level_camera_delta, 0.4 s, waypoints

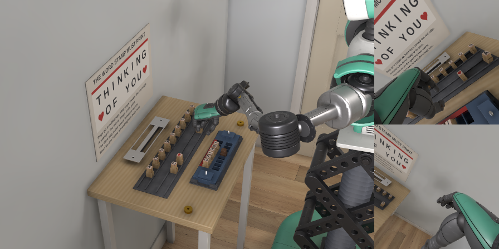R 244 661 1635, 0 100 0, -93 0 38, 96, tips 15 -12 123, 21 106 124, 4 106 125, -13 107 122, -28 104 102. L 54 1020 1320, -11 99 4, 90 11 -42, 9, tips 15 -29 124, 15 -65 125, 6 -42 71, -10 -40 63, -21 -40 58. Base. Camera 1939, 0 60 80, 100 0 0

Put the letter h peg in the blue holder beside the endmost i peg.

R500500500500500500500 L426505557503495505501t500500500i500500500m500499502r500499502l500500501 B500500500
